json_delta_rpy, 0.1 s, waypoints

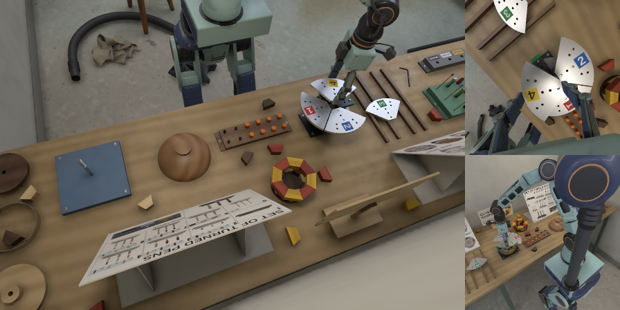R 418 249 968, 0 0 -100, 93 -37 0, 91. Base. Camera 855 -318 1662, -40 22 -89, 34 94 8

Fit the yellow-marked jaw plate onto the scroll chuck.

{"arm": {"position": {"x": -25.6, "y": -2.4, "z": -3.1}, "rotation": {"roll": -0.1, "pitch": 0.5, "yaw": 17.4}, "grip": 0.55}, "base": {"forward": -0.3, "left": -0.4, "turn_left": 0.0}}
